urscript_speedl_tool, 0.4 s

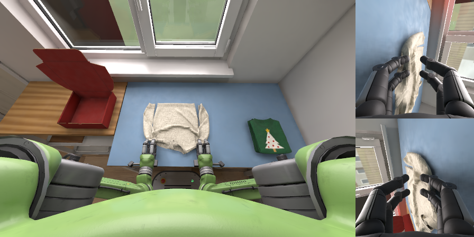R 131 690 211, 0 36 93, 0 93 -36, 21, tips 19 -19 146, 18 19 147, -18 19 146, -18 -19 146. L -146 690 212, 0 35 94, 0 -94 35, 21, tips 19 18 146, 18 -19 146, -18 -19 147, -18 19 146. Base. Head 0 62. Camera 742, 0 88 47, 100 0 0

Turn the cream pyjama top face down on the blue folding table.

speedl(in_tool([-0.015, -0.033, -0.004, -0.42, 0.00, 0.00]), a=5) # right
rq_move(241) # right
set_thumb([0.000, 0.013, 0.000]) # right
set_index([0.000, -0.015, 0.000]) # right
set_middle([0.000, -0.016, 0.000]) # right
set_ring([0.000, 0.012, 0.000]) # right
speedl(in_tool([-0.023, 0.034, -0.004, 0.42, 0.01, 0.02]), a=5) # left
rq_move(241) # left
set_thumb([0.000, -0.014, 0.000]) # left
set_index([0.000, 0.016, 0.000]) # left
set_middle([0.000, 0.019, -0.002]) # left
set_ring([0.000, -0.017, 0.000]) # left
set_base([0.000, 0.000, 0.000])
set_head([0.00, 0.00])
